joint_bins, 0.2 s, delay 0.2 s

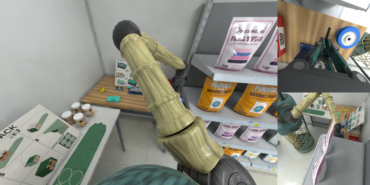R joints 121 -3 -66 110 65 -61 39, 530 -654 99, 0 0 -100, -74 68 0, 7. Torso joints 620. Base. Head -30 38. Camera 124 -44 602, 68 -40 -62, -51 -86 0

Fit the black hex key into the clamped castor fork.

123 124 130 114 128 122 143 0 128 128 128 128 128 128
